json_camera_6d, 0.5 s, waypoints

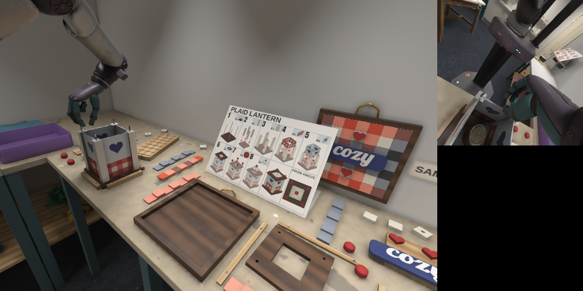R -452 -81 704, -12 94 32, -63 18 -76, 13, tips 15 33 125, 24 61 125, 6 60 125, -10 41 66, -21 39 59. Base. Camera 466, 4 -91 -41
{"arm": {"position": [-0.452, -0.081, 0.704], "rotation": [0.770, 0.295, -0.566, -0.626, 0.177, -0.759], "gripper": 0.013, "thumb": [0.015, 0.033, 0.125], "index": [0.024, 0.061, 0.125], "middle": [0.006, 0.060, 0.125], "ring": [-0.010, 0.041, 0.066], "little": [-0.021, 0.039, 0.059]}, "base": [0.000, 0.000, 0.000]}

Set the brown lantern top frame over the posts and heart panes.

{"arm": {"position": [-0.452, -0.107, 0.692], "rotation": [0.769, 0.296, -0.566, -0.627, 0.177, -0.759], "gripper": 0.013, "thumb": [0.015, 0.033, 0.125], "index": [0.024, 0.061, 0.125], "middle": [0.006, 0.060, 0.125], "ring": [-0.010, 0.041, 0.066], "little": [-0.021, 0.039, 0.059]}, "base": [0.000, 0.000, 0.000]}
